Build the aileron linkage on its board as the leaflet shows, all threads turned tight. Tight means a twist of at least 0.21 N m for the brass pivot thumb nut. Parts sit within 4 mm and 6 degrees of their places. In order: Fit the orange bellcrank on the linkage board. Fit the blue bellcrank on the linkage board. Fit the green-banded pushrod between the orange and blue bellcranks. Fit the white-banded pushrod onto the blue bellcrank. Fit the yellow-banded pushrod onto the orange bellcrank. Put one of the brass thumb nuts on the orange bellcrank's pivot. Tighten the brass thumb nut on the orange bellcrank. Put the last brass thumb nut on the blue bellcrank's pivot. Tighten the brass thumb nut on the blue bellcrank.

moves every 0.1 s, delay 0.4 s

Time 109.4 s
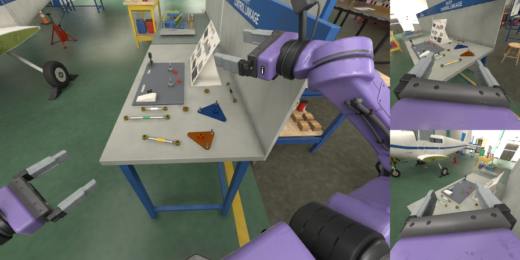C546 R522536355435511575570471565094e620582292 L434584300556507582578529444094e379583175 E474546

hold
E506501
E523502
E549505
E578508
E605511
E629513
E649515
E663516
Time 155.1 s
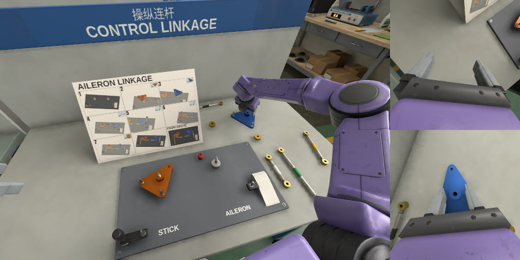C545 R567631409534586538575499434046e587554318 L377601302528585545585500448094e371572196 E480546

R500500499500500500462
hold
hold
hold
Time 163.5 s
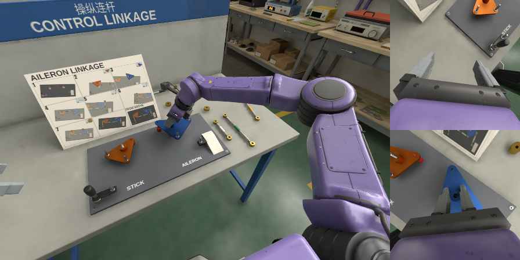C545 R473618373451586516531499595026e571555324 L377601302528585545585500448094e371572196 E480546

R501506500
R501506500
R500506500
R500506500
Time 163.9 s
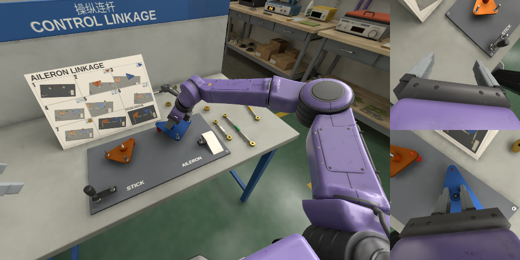C545 R472620373451586516531499595026e571556324 L377601302528585545585500448094e371572196 E480546

R500506500
R501505500
hold
hold
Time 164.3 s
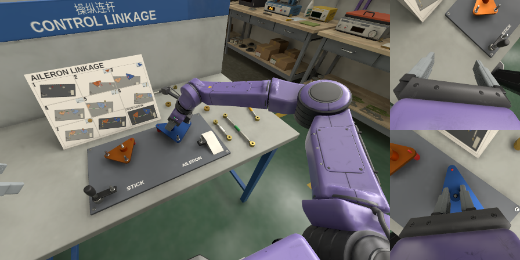C545 R473622373451586516531499595026e571557325 L377601302528585545585500448094e371572196 E480546

hold
R501501500500500500516
hold
hold
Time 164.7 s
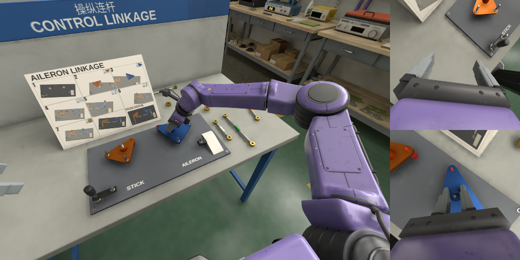C545 R473624374451586516531499595026e571558325 L377601302528585545585500448094e371572196 E480546

hold
R503493498
R510481496
R524472496500503500492
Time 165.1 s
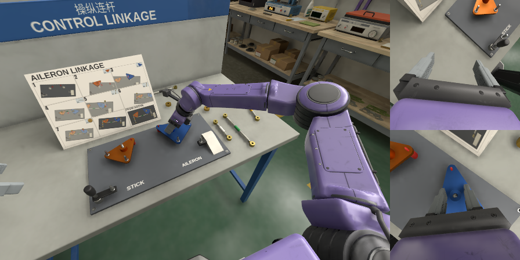C545 R473624374451586516531499595042e571558325 L377601302528585545585500448094e371572196 E480546

R541468498500508499500
R555472501499514499500
R563478504499518498500
R567487505499520498500
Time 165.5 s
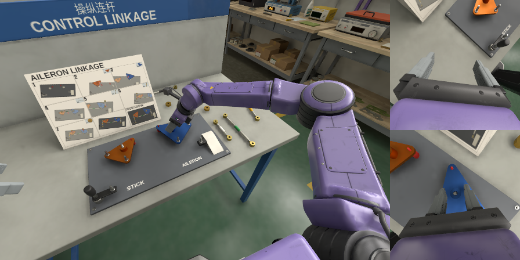C545 R475621373451586516531499595042e573557324 L377601302528585545585500448094e371572196 E480546

R569494506499520498500
R570499507498521498500
R571500507498521498500
R571503506498521498500
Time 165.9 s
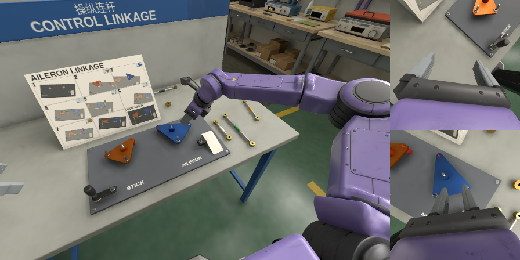C545 R493612374455586524546499589034e587552318 L377601302528585545585500448094e371572196 E480546

R571506506498521498500
R569513505498521498500
R565523505498521499500
R557529505498520499500
